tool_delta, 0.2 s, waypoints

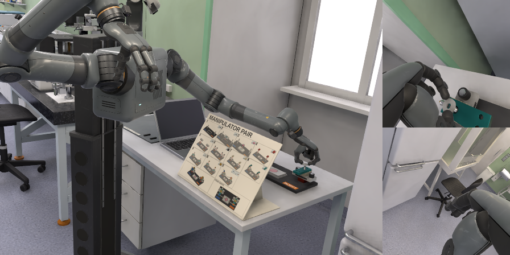R -122 184 901, 0 100 1, 82 0 -58, 96, tips 17 -13 122, 29 106 123, 6 107 125, -18 107 121. L 531 622 1511, -1 100 0, -100 -1 -4, 9, tips 18 -28 108, 25 -61 109, 6 -45 63, -14 -43 57. Base. Camera 715, 2 31 95, 100 -7 0

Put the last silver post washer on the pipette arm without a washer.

Rt500500500i500500500m500500500r500500500 L500500504500500500491t501495497i499507497m500500500r500500500 B500500500
